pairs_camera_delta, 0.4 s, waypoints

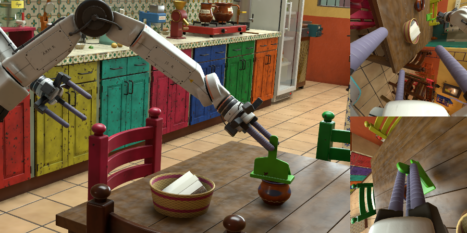R 276 85 1663, 72 67 -18, -40 19 -90, 14. L -310 -12 1889, 81 56 -17, 48 -80 -35, 116. Camera 1448, 5 -97 -23

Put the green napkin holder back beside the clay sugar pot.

R: position x=+26 y=+81 z=+9 rotation rx=+0.1 ry=-0.8 rz=-0.4 grip=-6 | L: position x=+1 y=+0 z=+0 rotation rx=+0.2 ry=-0.2 rz=+0.5
